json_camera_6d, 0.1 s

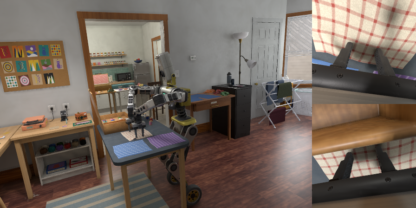R -219 246 1781, 7 97 22, 90 -16 41, 50. L -141 275 1625, 8 97 21, 90 -16 41, 50. Base. Camera 1416, -7 -97 -21
{"right": {"position": [-0.219, 0.246, 1.781], "rotation": [-0.437, -0.166, 0.884, 0.897, -0.155, 0.414], "gripper": 0.050}, "left": {"position": [-0.141, 0.275, 1.625], "rotation": [-0.437, -0.157, 0.885, 0.896, -0.159, 0.414], "gripper": 0.050}, "base": [0.000, 0.000, 0.000]}

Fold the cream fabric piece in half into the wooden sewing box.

{"right": {"position": [-0.219, 0.249, 1.781], "rotation": [-0.436, -0.165, 0.885, 0.898, -0.154, 0.413], "gripper": 0.050}, "left": {"position": [-0.141, 0.277, 1.626], "rotation": [-0.438, -0.157, 0.885, 0.896, -0.162, 0.414], "gripper": 0.050}, "base": [0.000, 0.000, 0.000]}
